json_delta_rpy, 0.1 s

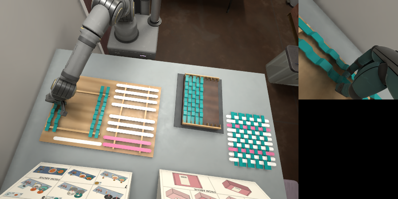R 545 -227 36, 0 0 -100, -4 -100 0, 5, tips 13 27 104, 13 52 105, 5 37 60. Base. Camera 708 170 690, -33 1 -94, -10 99 5

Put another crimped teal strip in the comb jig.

{"arm": {"position": {"x": 0.2, "y": 0.0, "z": 4.8}, "grip": 0.02}}
